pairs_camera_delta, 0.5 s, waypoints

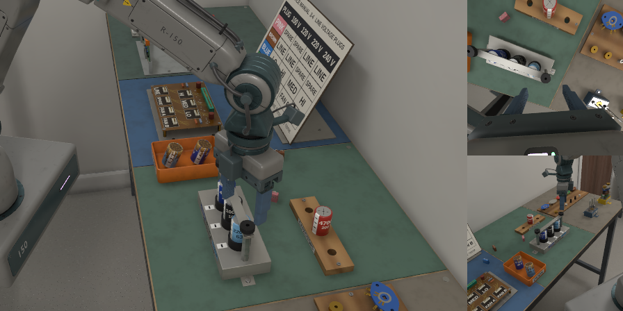R 17 79 868, -5 80 59, 64 48 -60, 70. Base. Camera 1592, 4 -81 -59

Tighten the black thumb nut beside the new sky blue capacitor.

position x=-80 y=-14 z=-59 rotation rx=+2.5 ry=-40.0 rz=-29.1 | base forward=+0 left=+0 turn_left=+0.0
